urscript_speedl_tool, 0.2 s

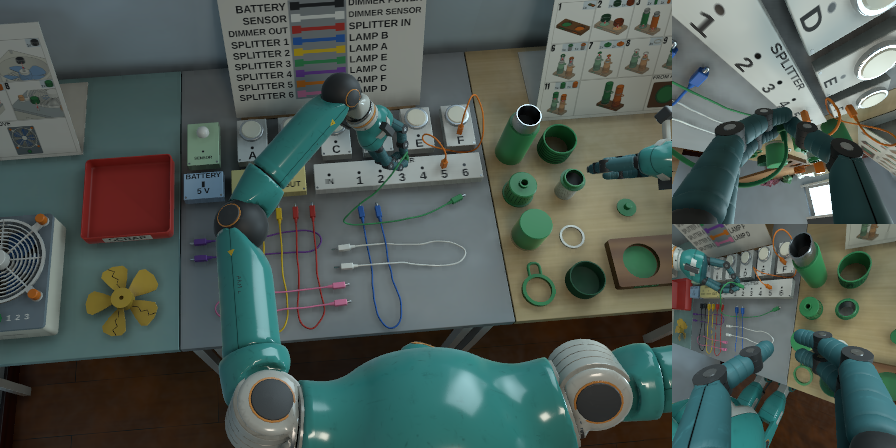R 461 984 498, -50 82 28, 86 44 24, 21, tips 0 -19 145, 12 18 146, -12 19 147. L 136 1175 625, 53 84 -9, 45 -19 87, 0, tips 0 8 144, 12 0 144, -12 -12 147. Base. Camera 1270, 0 93 37, 100 0 0

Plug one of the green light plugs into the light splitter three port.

speedl(in_tool([0.000, 0.000, 0.000, 0.00, 0.00, 0.00]), a=5) # right
rq_move(214) # right
set_thumb([0.000, 0.000, 0.000]) # right
set_index([0.000, 0.000, 0.000]) # right
set_middle([0.000, 0.000, 0.000]) # right
speedl(in_tool([0.080, -0.001, 0.072, 0.05, -0.07, -0.14]), a=5) # left
rq_move(255) # left
set_thumb([0.000, 0.000, 0.000]) # left
set_index([0.000, 0.000, 0.000]) # left
set_middle([0.000, 0.000, 0.000]) # left
set_base([0.000, 0.000, 0.00])
